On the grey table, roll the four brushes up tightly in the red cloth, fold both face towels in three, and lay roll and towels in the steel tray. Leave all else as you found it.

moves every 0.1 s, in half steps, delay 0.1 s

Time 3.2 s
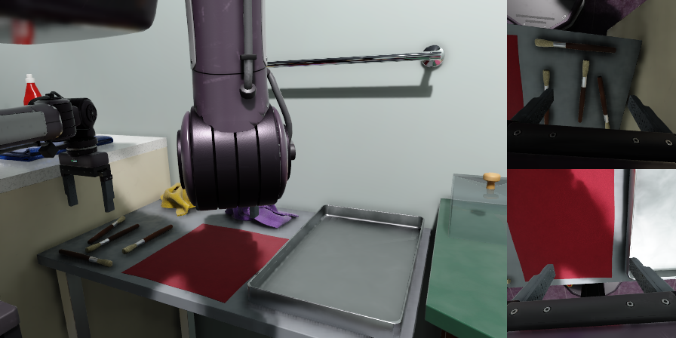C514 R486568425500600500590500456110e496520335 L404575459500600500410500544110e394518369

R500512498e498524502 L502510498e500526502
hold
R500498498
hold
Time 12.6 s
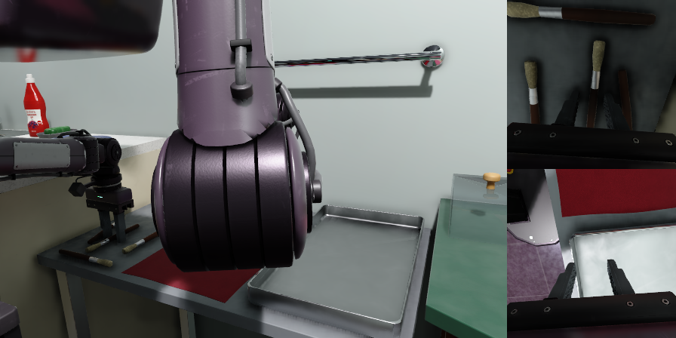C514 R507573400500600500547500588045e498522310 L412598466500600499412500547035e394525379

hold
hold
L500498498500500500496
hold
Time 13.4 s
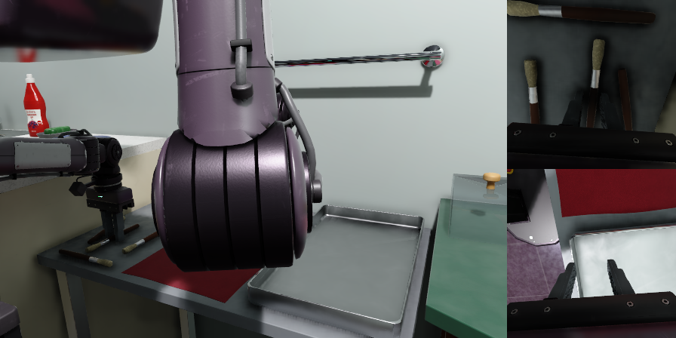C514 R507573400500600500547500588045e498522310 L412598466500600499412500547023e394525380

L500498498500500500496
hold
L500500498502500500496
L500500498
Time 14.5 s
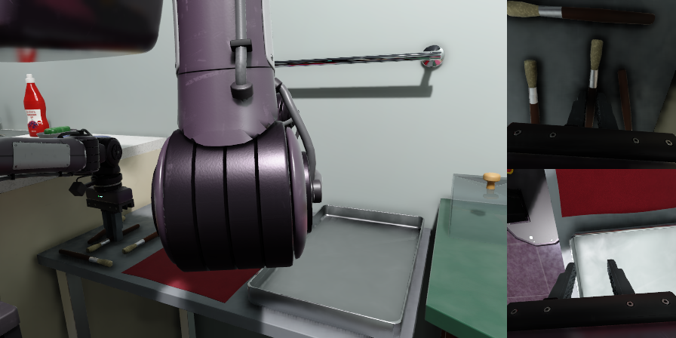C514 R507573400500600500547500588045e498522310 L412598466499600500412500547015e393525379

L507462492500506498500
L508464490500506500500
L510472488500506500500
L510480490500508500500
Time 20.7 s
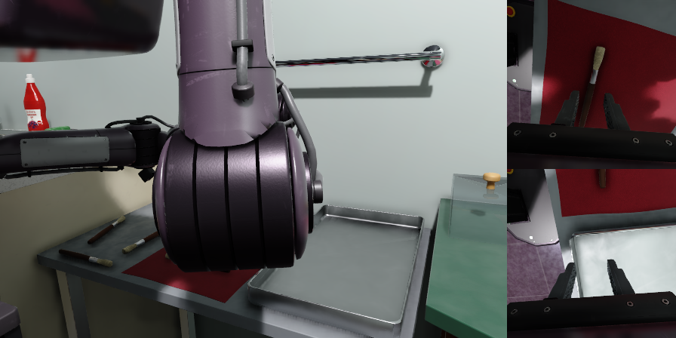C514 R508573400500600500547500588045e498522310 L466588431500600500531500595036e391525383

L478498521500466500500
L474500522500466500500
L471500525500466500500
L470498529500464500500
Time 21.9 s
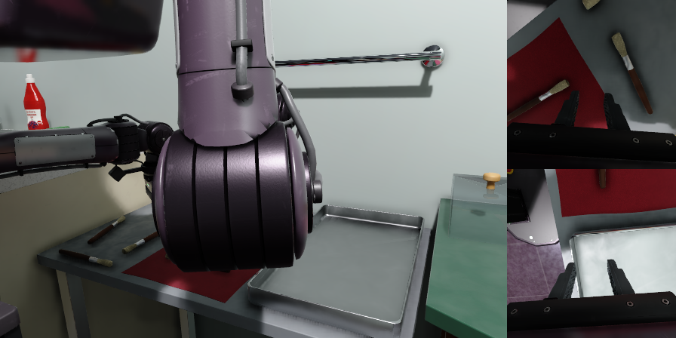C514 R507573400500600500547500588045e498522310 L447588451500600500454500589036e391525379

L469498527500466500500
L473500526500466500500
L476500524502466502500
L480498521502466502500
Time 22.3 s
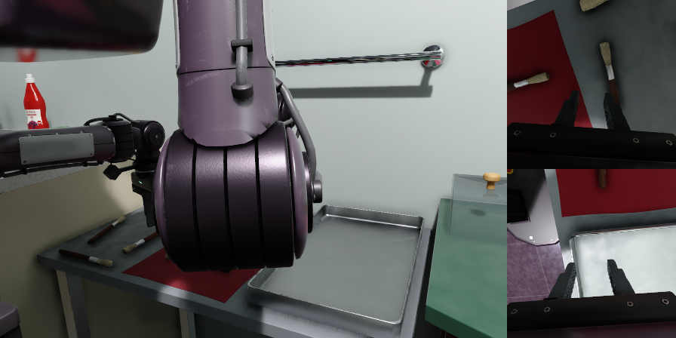C514 R507573400500600500547500588045e498522310 L441588457501600500432501573036e393525380

L481498516500466500500
L485508514500474500500
L488518513500484500500
L490524510500488500500
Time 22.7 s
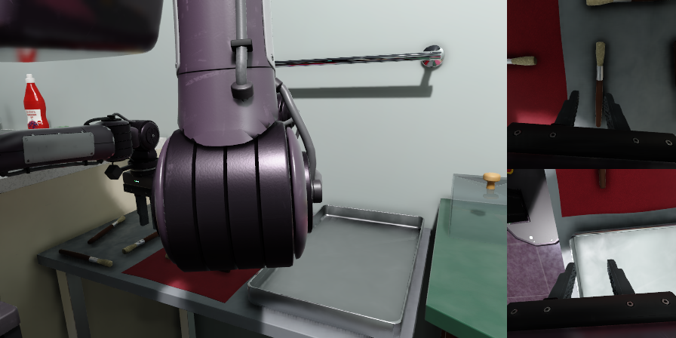C514 R507573400500600500547500588045e498522310 L437588461500600500417500555036e394526382

L493528506500488500500
L495528503
L498524498
L500516498
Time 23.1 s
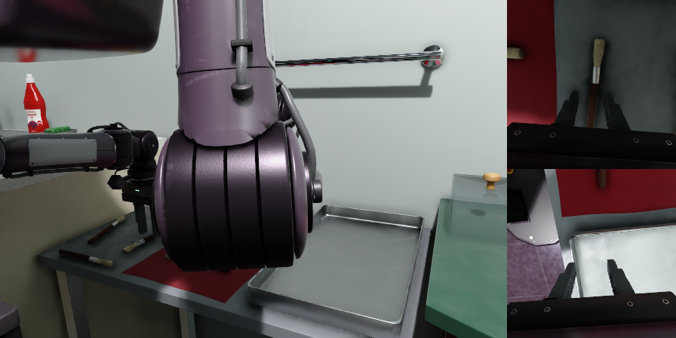C514 R507573400500600500547500588045e498522310 L435594463500600500413500548036e395526383

L500512498
hold
hold
hold
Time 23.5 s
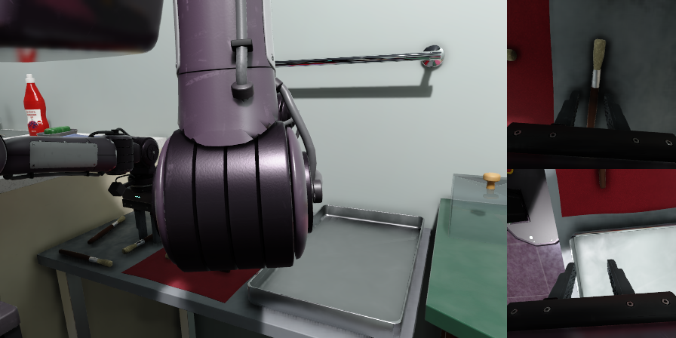C514 R507573400500600500547500588045e498522310 L435598463500600500413500549036e395526384

L500498498502500500496
hold
L500500498500498500500
L500500498500498500496
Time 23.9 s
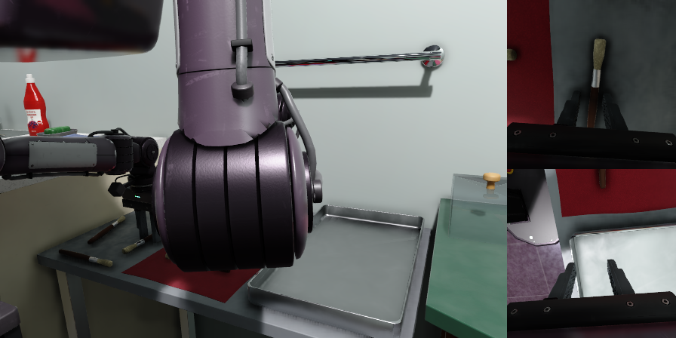C514 R507573400500600500547500588045e498522310 L435597463500600501413500548032e395526383

hold
L500498500500500500496
hold
L500498498500500500496
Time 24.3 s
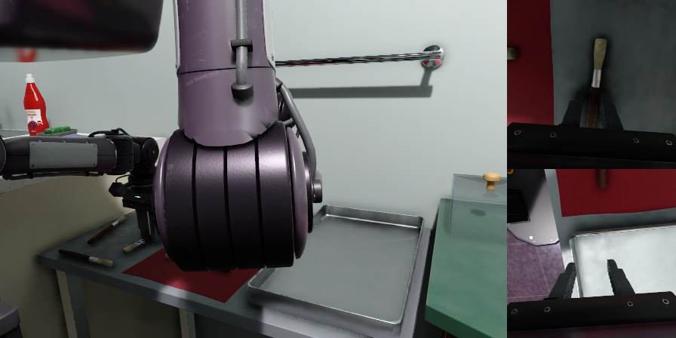C514 R507573400500600500547500588045e498522310 L435597463500600500412500548024e395526383

hold
L500498498500500500496
hold
L498500498500500500496
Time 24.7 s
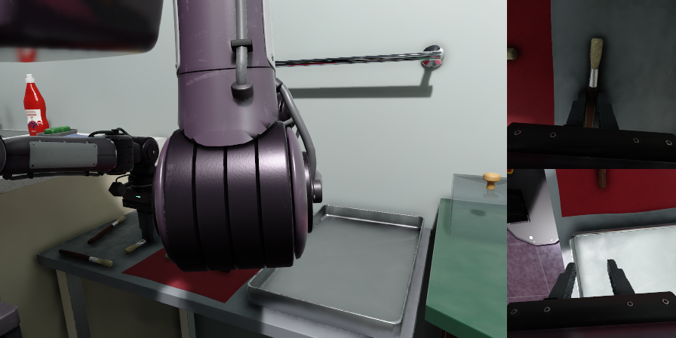C514 R507573400500600500547500588045e498522310 L435597463500600500412500548016e395526383

hold
L500498498500500500496
L502490498500500500505
L503478497
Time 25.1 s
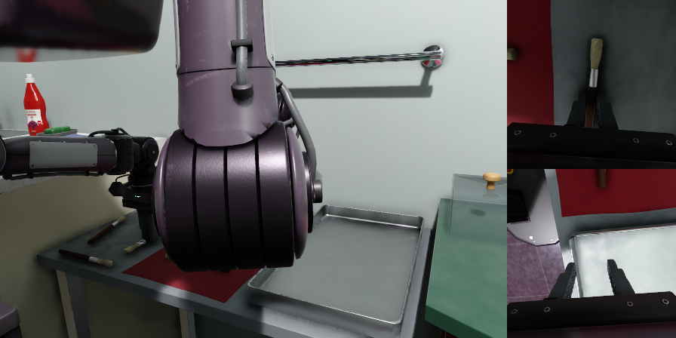C514 R507573400500600500547500588045e498522310 L435597463500600500412500548015e395526383

L505468497
L507460494
L508464492
L510472492500504500500
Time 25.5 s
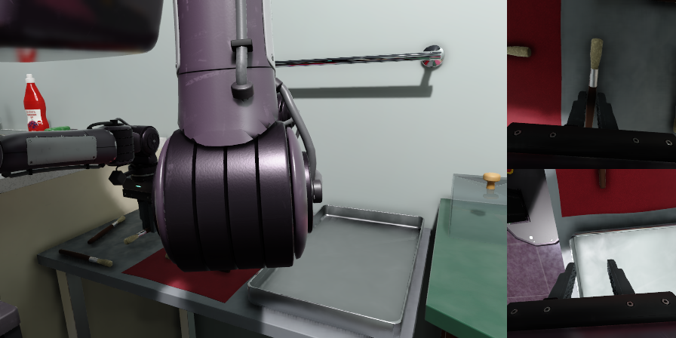C514 R507573400500600500547500588045e498522310 L437590462500600500412500548015e394526383

L513482493500514500500
L513492493500526500500
L514496491500532500500
L517496486500532500500
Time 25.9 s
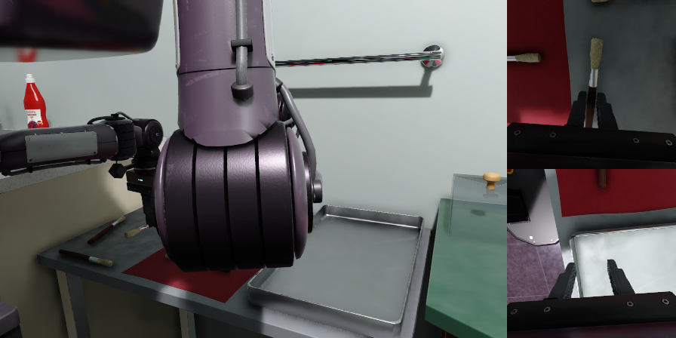C514 R507573400500600500547500588045e498522310 L439587461500600500418500557015e394526383

L519496484500532500500
L519496484500532500500
L521496483500532498500
L520498481500532498500
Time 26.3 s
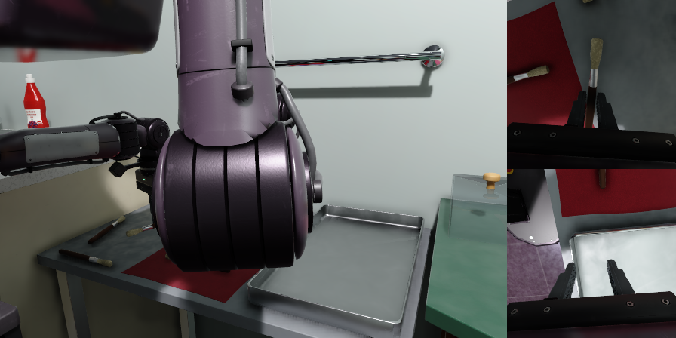C514 R507573400500600500547500588045e498522310 L444586458500600500436500577015e393526382

L522498481500532500500
L524496478500532500500
L526496478500532500500
L526498478500532500500
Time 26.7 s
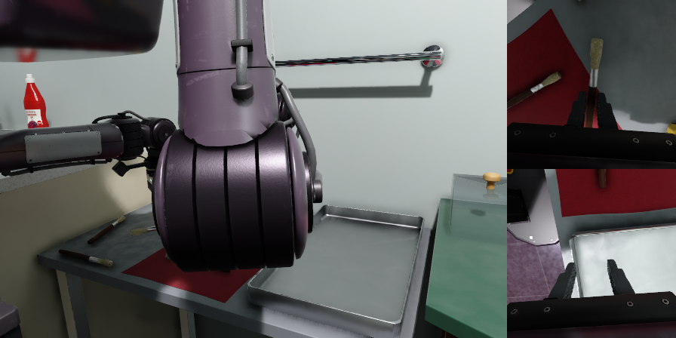C514 R507573400500600500547500588045e498522310 L448586454500600500454500589015e393526382

L526498478500532500500
L526498478500532500500
L526498478500532500500
L526498478500532498500
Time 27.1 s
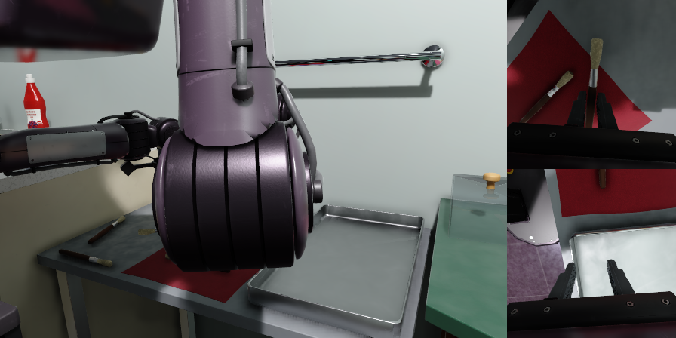C514 R507573400500600500547500588045e498522310 L454586449500600500478500597015e394526383

L524498478500532498500
L524498478500532500500
L522498479500532500500
L522498481500532500500
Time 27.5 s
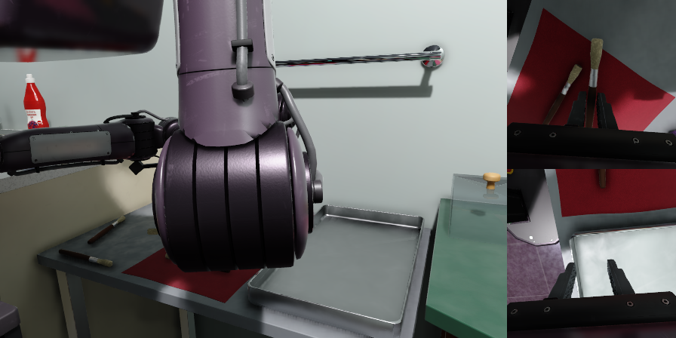C514 R507573400500600500547500588045e498522310 L460586445500600500502500600015e394526384

L523498483500532500500
L521498483500532500500
L519498484500532500500
L515500486500530500500
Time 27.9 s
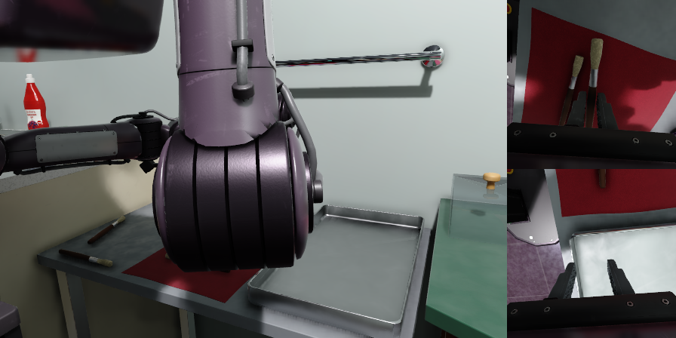C514 R507573400500600500547500588045e498522310 L466585441500600500530500595015e396526385

L516506488500520500500
L516512488500512498500
L514522489500508498500
L512528489500506500500
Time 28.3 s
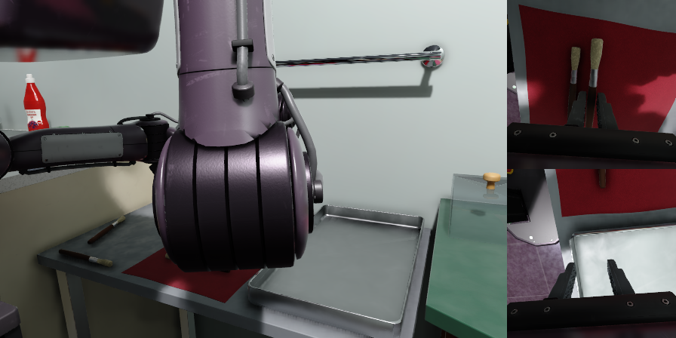C514 R507573400500600500547500588045e498522310 L469588438500600500543500590015e397526387

L510528492500506500500
L507526494500506500500
L503522495
L500518498
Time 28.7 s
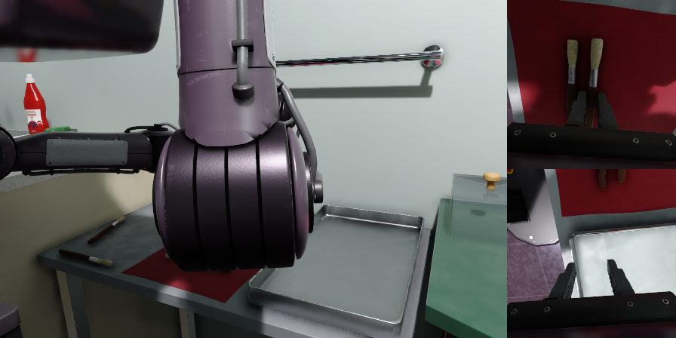C514 R508573400500600500547500588045e498522310 L471594437500600500547500588015e397525390

L498512500
L500508500
L500504498
hold
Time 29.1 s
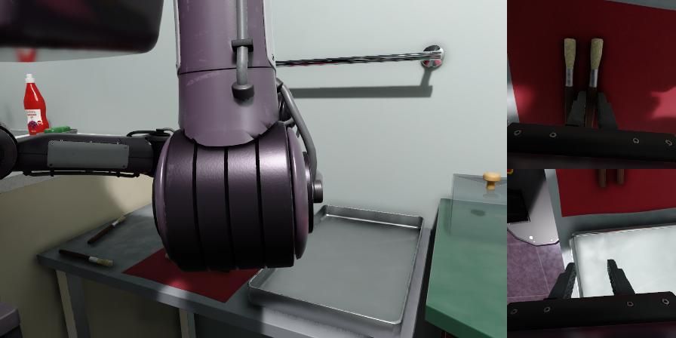C514 R507573400500600500547500588045e498522310 L472597437500600500547500588015e397525392

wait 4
L498500498
hold
hold
hold
L498498500502500500510
L498498500502500500509
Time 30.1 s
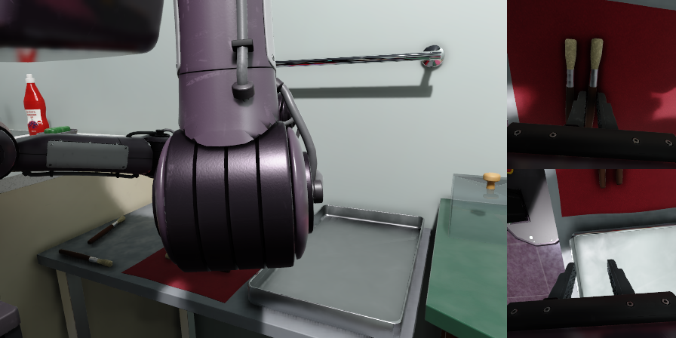C514 R507573400500600500547500588045e498522310 L471597437500600500547500588015e397525392

hold
L500498498
hold
L500498498
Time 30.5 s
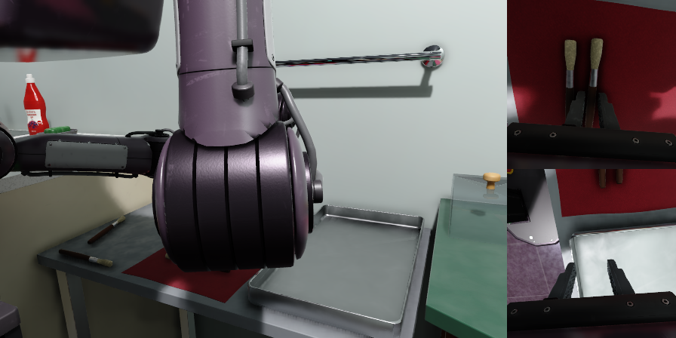C514 R507573400500600500547500588045e498522310 L471597437500600500547500588024e396525392

L498490498
L498480498
L498468500
L498462500
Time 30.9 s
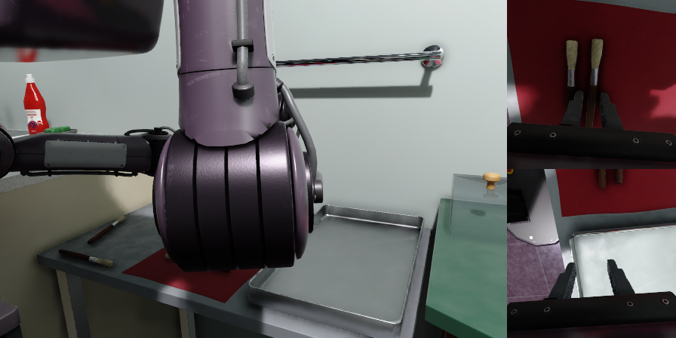C514 R507573400500600500547500588045e498522310 L471595437500600500547500588024e396525391

L496466501
L494474499500498500508
L494484501502488500500
L491494504502474500500
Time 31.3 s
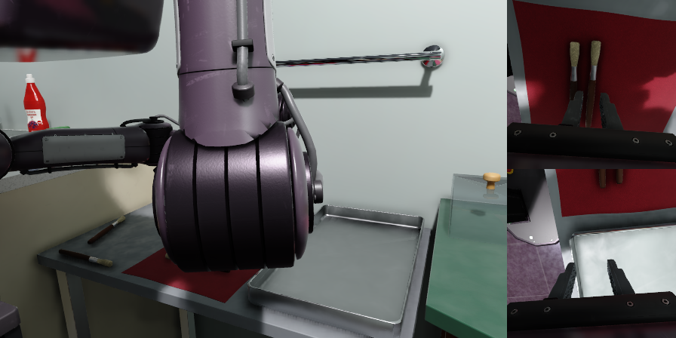C514 R508573400500600500547500588045e498522310 L471588437500600500546499589024e397525388

L485498507503468497500
L481498508503468497500
L475498509503470497500
L470498515503470497500
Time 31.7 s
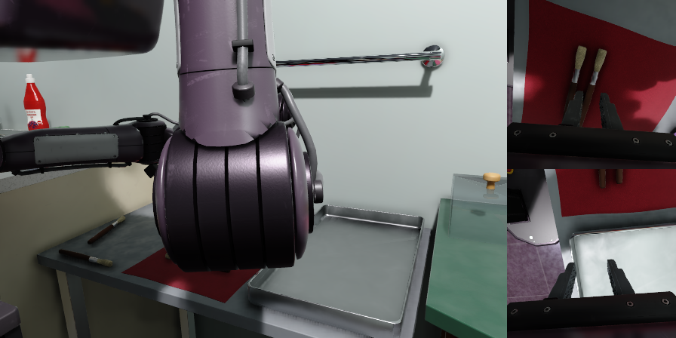C514 R508573400500600500547500588045e498522310 L468587439501600503527497596024e394526386

L467500515504468499500
L465498518504468499500
L460498521503470497500
L458498522503470497500
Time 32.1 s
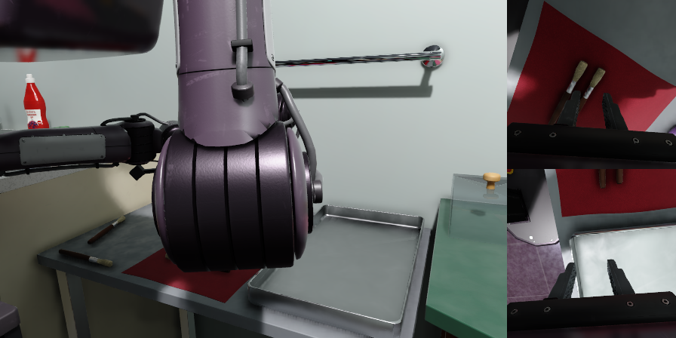C514 R507573400500600500547500588045e498522310 L461587442502600506503494600032e389525385

L454500522502468500500
L452500525502468500500
L452498525503470497500
L450498525503470497500
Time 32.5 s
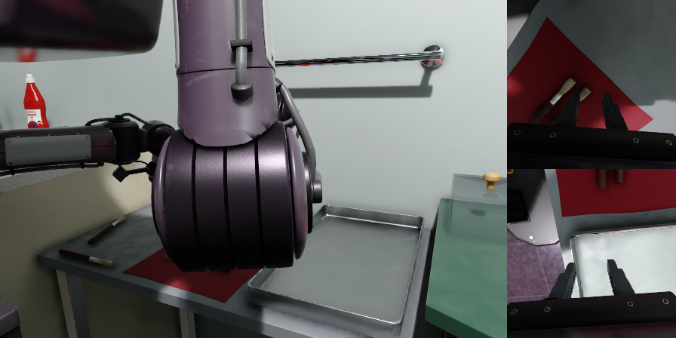C514 R507573400500600500547500588045e498522310 L451587448501600508479493597032e385525382

L449498528504470499500
L449498528504468499500
L447498528504468499500
L449500528503470497500
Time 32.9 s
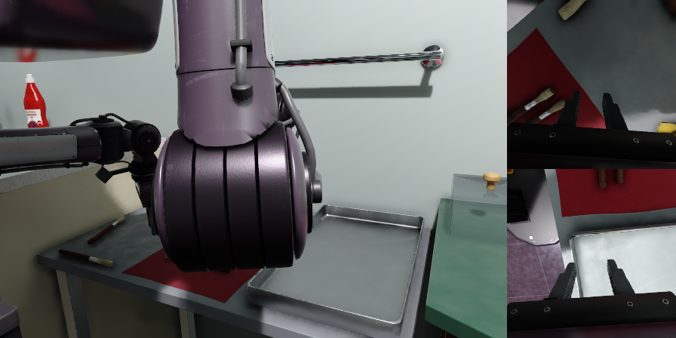C514 R507573400500600500547500588045e498522310 L440587454501599511457491590032e383524378

L449498528503470497500
L449498528504468499500
L450498525504468499500
L450500525504470499500
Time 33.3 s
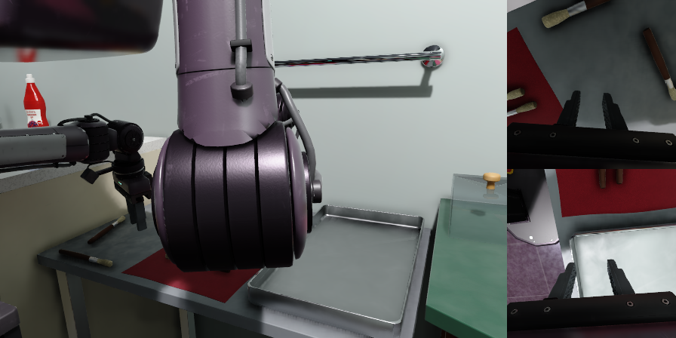C514 R507573400500600500547500588045e498522311 L429587460500599513436490577032e383524376

L452500525504470499500
L456498524503468497500
L460498523503468497500
R500500498 L462498523504470499500
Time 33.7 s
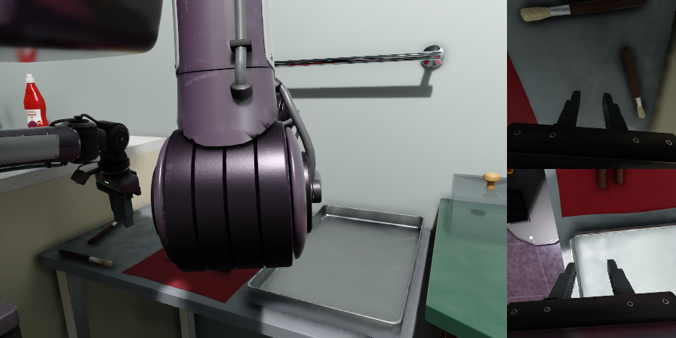C514 R507573400500600500547500588045e498522311 L418587466498599515420489559032e384524375

L463498520504470499500
L465498518504470499500
L471502517502478500500
L471508519502484500500
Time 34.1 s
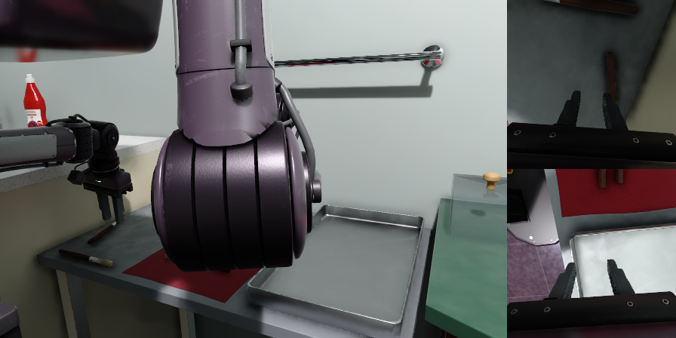C514 R507573400500600500547500588045e498522311 L411587470496599517410489541032e384524376

L474514520503488497500
L475518518503488497500
L480520512504488499500
L486518509504490499500
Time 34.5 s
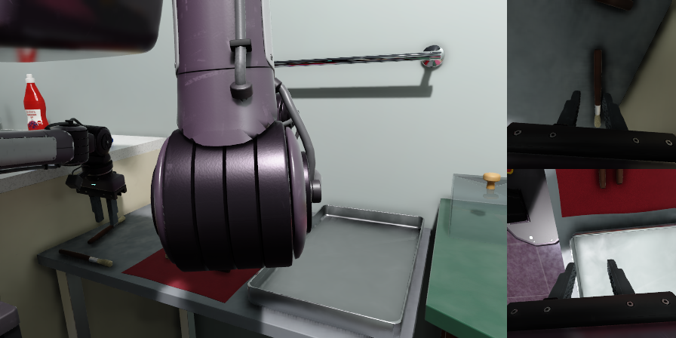C514 R507573400500600500547500588045e498522310 L405589475495598518405490530032e387525378

L491514504502494500500
L496512501
L498512500
L500512498
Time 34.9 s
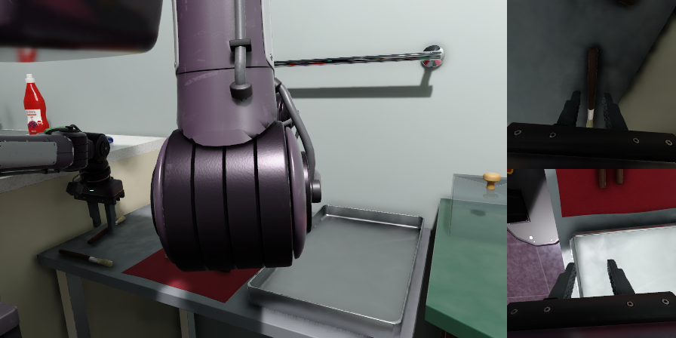C514 R507573400500600500547500588045e498522310 L402593477494598519403490523032e387525379

L500510498
L498508498
hold
L500500498
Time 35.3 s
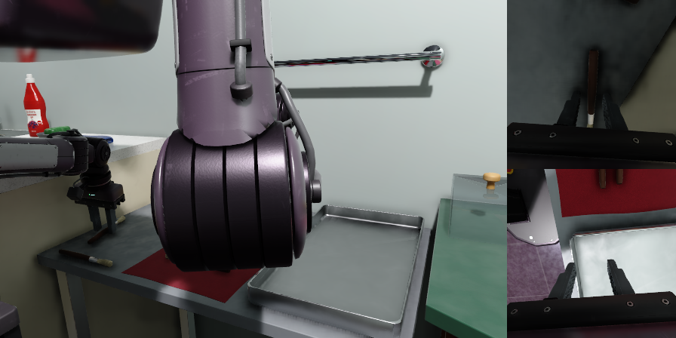C514 R507573400500600500547500588045e498522310 L402596477494598519403490523032e387525379

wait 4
L502498498
hold
hold
hold
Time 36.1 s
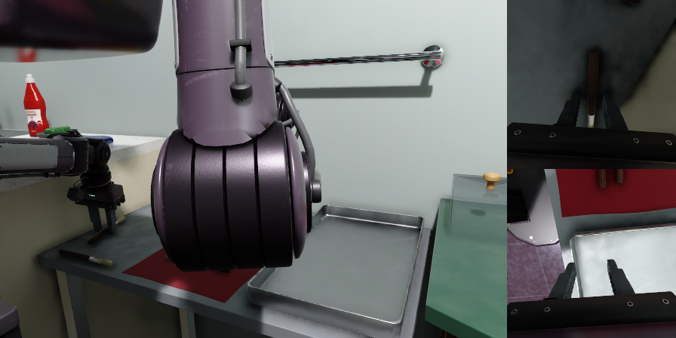C514 R507573400500600500547500588045e498522310 L402596477494598519403490523032e387525379

L500500500
L500502500500500500496
hold
hold
L500500498500500500496
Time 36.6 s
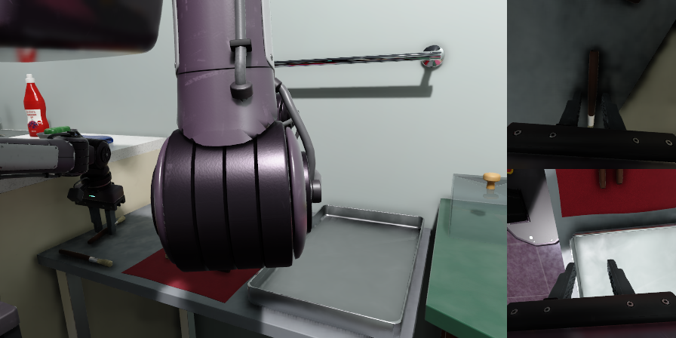C514 R507573400500600500547500588045e498522310 L402597477494598519403490524028e387525380

hold
L500498498500500500496
hold
L500498498502500500496
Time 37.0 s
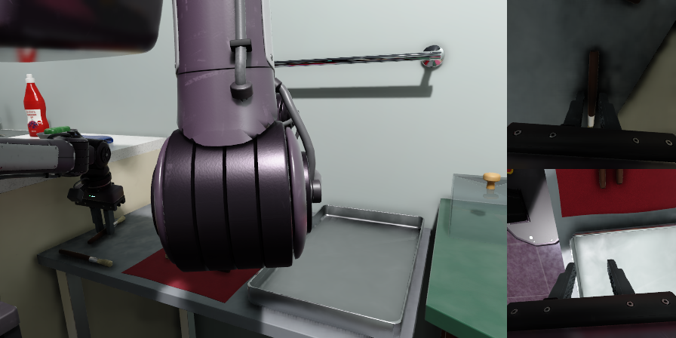C514 R507573400500600500547500588045e498522310 L402597477494598518403490524020e387525380

hold
L500498498500500500496
hold
L500500498500500500496
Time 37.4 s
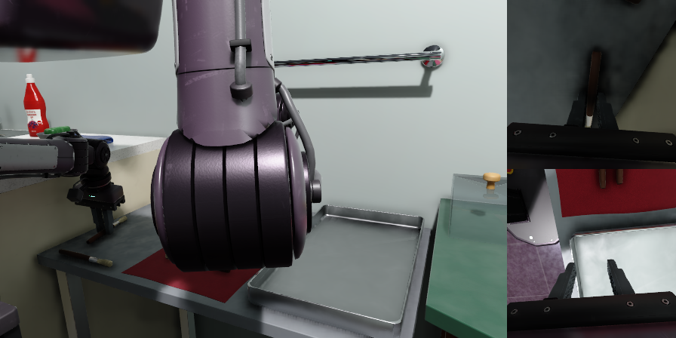C514 R507573400500600500547500588045e498522310 L402597477494598519403490523015e387525379

hold
L500498498500500500496
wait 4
L502490498
L505478497
L507466494
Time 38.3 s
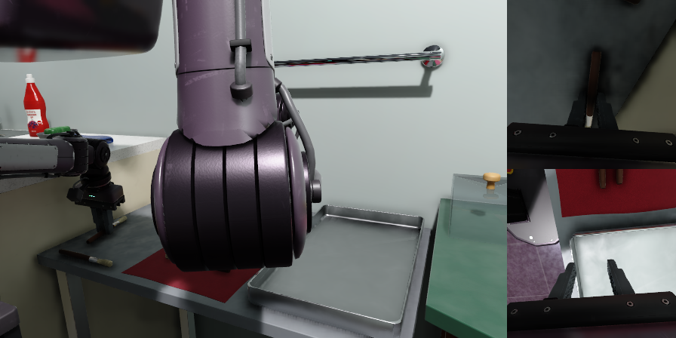C514 R507573400500600500547500588045e498522310 L402596477494598519403490524015e387525379

L509460494
L511464494
L511472494500502500500
L512484491498514500500
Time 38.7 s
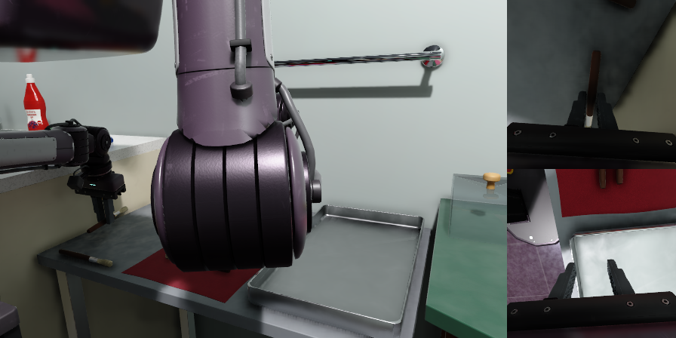C514 R507573400500600500547500588045e498522310 L404590476494598519403490523015e386525378

L516492490498526500500
L519498486498532498500
L525498482500532498500
L530496479500532498500
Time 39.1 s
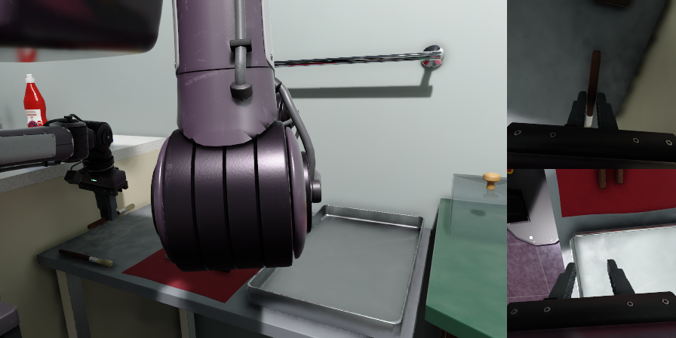C514 R507573400500600500547500588045e498522310 L408587474497598518408490539015e387525376

L532496479498532498500
L534498476498532498500
L537498473498532498500
L541498471498532500500
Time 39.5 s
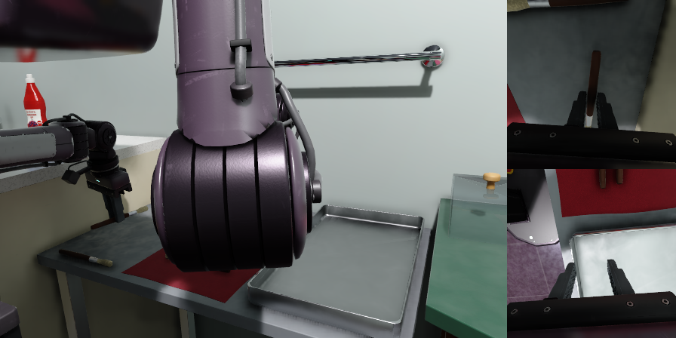C514 R507573400500600500547500588045e498522310 L415586469503598517421492560015e389524373

L543498470498532500500
L545498470498532498500
L546496467498532498500
L548498467498532498500
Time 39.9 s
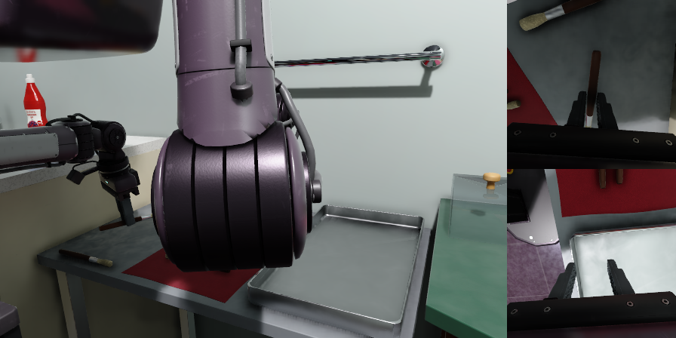C514 R507573400500600500547500588045e498522310 L423586464506599515436493576015e389524371

L548498467498532498500
L548498467498532498500
L548498465498532498500
L548500465498532498500
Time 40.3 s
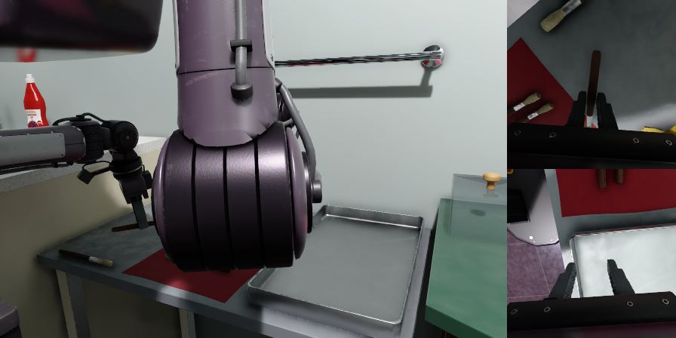C514 R507573400500600500547500588045e498522311 L435586456511599510459495591015e389524370

L548500465498532498500
L546498467498532498500
L545498470498532498500
L543498470500532498500
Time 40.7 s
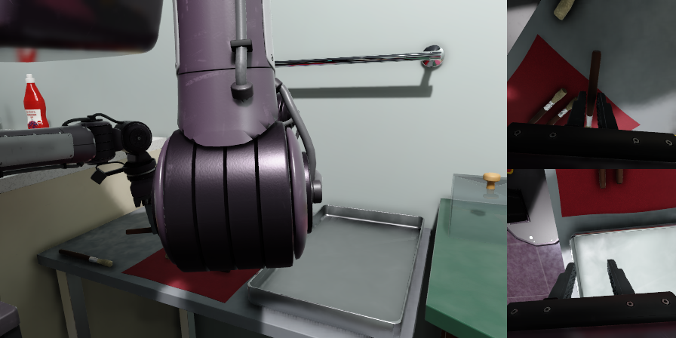C514 R507573400500600500547500588045e498522311 L445586449514599506482497598015e391524371

L541498471500532498500
L539498473498532498500
L537498473498532498500
L534498476498532498500
